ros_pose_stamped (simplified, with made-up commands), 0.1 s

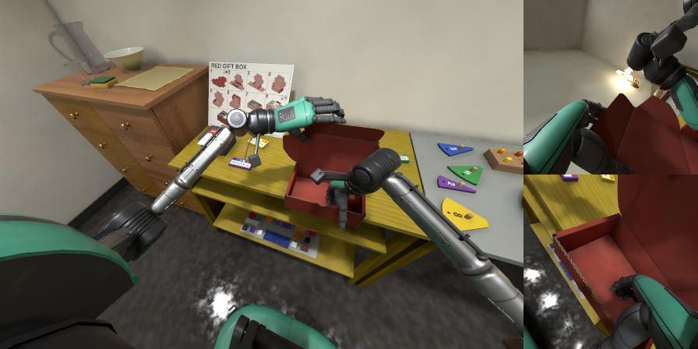R 478 -37 754, -31 -12 -94, 88 34 -34, 89, tips 15 -5 124, 21 100 125, 4 99 125, -12 99 122, -28 99 105. L 589 53 946, 58 -57 -58, 2 73 -69, 91, tips 20 6 125, 19 -101 125, 4 -99 125, -13 -99 121, -27 -99 105. Base. Camera 165 33 1222, 60 30 -74, 37 -92 -8
right_pose: {position: {x: 0.4781, y: -0.0374, z: 0.7538}, orientation: {x: -0.558, y: -0.812, z: 0.142, w: 0.096}}
right_gripper: {position: 0.0894}
right_thumb: {thumb_x: 0.0148, thumb_y: -0.0049, thumb_z: 0.1244}
right_index: {index_x: 0.0212, index_y: 0.1003, index_z: 0.1245}
right_middle: {middle_x: 0.0039, middle_y: 0.0986, middle_z: 0.1248}
right_ring: {ring_x: -0.0124, ring_y: 0.0987, ring_z: 0.1217}
right_little: {little_x: -0.0281, little_y: 0.0989, little_z: 0.1052}
left_pose: {position: {x: 0.5893, y: 0.0531, z: 0.9457}, orientation: {x: -0.104, y: 0.883, z: -0.356, w: 0.287}}
left_gripper: {position: 0.0907}
left_thumb: {thumb_x: 0.0200, thumb_y: 0.0055, thumb_z: 0.1246}
left_index: {index_x: 0.0195, index_y: -0.1014, index_z: 0.1246}
left_middle: {middle_x: 0.0041, middle_y: -0.0990, middle_z: 0.1255}
left_ring: {ring_x: -0.0127, ring_y: -0.0987, ring_z: 0.1213}
left_little: {little_x: -0.0275, little_y: -0.0985, little_z: 0.1052}
base: {forward: 0.0000, left: 0.0000, turn_left: 0.000}

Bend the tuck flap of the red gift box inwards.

right_pose: {position: {x: 0.4767, y: -0.0391, z: 0.7439}, orientation: {x: -0.556, y: -0.809, z: 0.159, w: 0.107}}
right_gripper: {position: 0.0947}
right_thumb: {thumb_x: 0.0148, thumb_y: -0.0045, thumb_z: 0.1243}
right_index: {index_x: 0.0213, index_y: 0.1051, index_z: 0.1236}
right_middle: {middle_x: 0.0030, middle_y: 0.1044, middle_z: 0.1258}
right_ring: {ring_x: -0.0124, ring_y: 0.0988, ring_z: 0.1217}
right_little: {little_x: -0.0282, little_y: 0.0991, little_z: 0.1055}
left_pose: {position: {x: 0.5851, y: 0.0528, z: 0.9299}, orientation: {x: -0.051, y: 0.862, z: -0.360, w: 0.355}}
left_gripper: {position: 0.0875}
left_thumb: {thumb_x: 0.0110, thumb_y: 0.0045, thumb_z: 0.1236}
left_index: {index_x: 0.0215, index_y: -0.0964, index_z: 0.1256}
left_middle: {middle_x: 0.0042, middle_y: -0.0990, middle_z: 0.1256}
left_ring: {ring_x: -0.0126, ring_y: -0.0982, ring_z: 0.1214}
